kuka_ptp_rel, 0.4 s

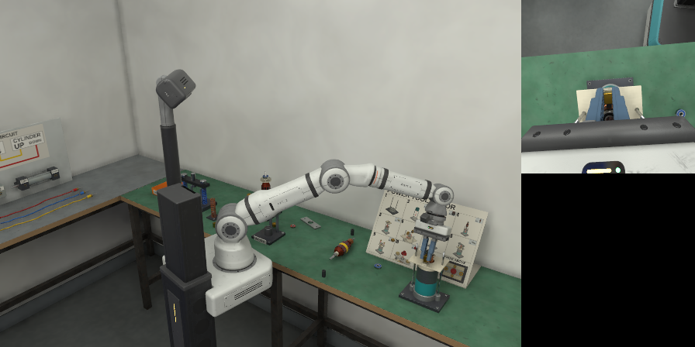R joints 43 58 49 -16 85 -50, 519 -508 996, -32 -7 -94, -18 98 -1, 12. Torso joints 528. Base. Camera -795 -1213 1899, 59 71 -38, 77 -64 -3

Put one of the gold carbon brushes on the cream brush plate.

PTP_REL {A1 0.01, A2 0.41, A3 0.52, A4 -0.02, A5 -0.88, A6 0.24}
GRIP(0.0)
